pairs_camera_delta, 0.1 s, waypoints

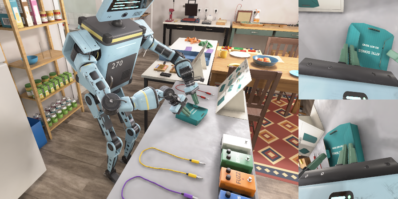R 234 85 1177, 66 59 46, -51 81 -30, 4. L 310 19 1281, 37 92 14, -59 35 -73, 5. Base. Camera 716, 0 -87 -50

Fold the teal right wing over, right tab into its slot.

R: position x=+0 y=+6 z=+4 rotation rx=+0.0 ry=-0.4 rz=+0.7 grip=+3 | L: position x=-2 y=+3 z=+0 rotation rx=+0.3 ry=-0.1 rz=+0.7 grip=+3 | base forward=+0 left=+0 turn_left=+0.0
